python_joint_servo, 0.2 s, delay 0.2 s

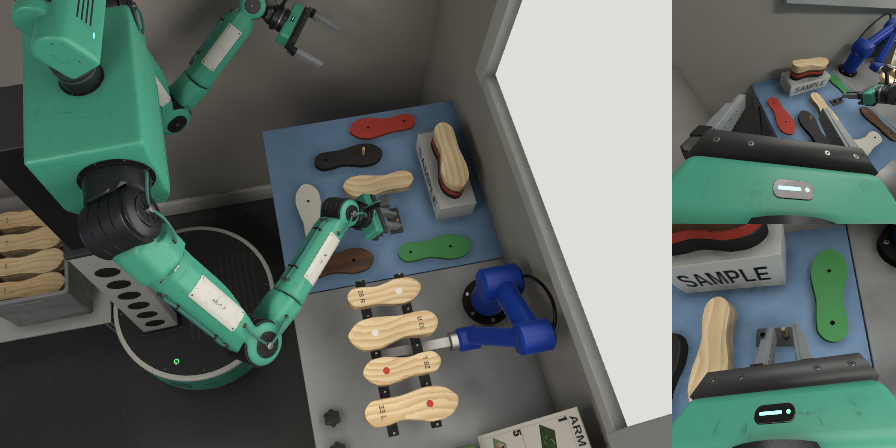R joints 26 27 -54 94 0 -57 -125, 645 -134 55, 72 7 -69, 9 -100 0, 24. L joints 3 2 24 123 52 -80 135, 558 295 274, 78 -49 -39, -55 -84 -3, 110. Torso joints 839. Camera 345 -787 1547, 9 41 -91, 98 -22 0
right.servo_j([0.453, 0.472, -0.951, 1.632, -0.002, -0.994, -2.183])
right.gripper.move(0.024)
left.servo_j([0.058, 0.030, 0.425, 2.144, 0.902, -1.393, 2.358])
left.gripper.move(0.110)
torso.move(0.839)

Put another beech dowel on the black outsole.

right.servo_j([0.463, 0.453, -0.956, 1.577, -0.007, -0.959, -2.181])
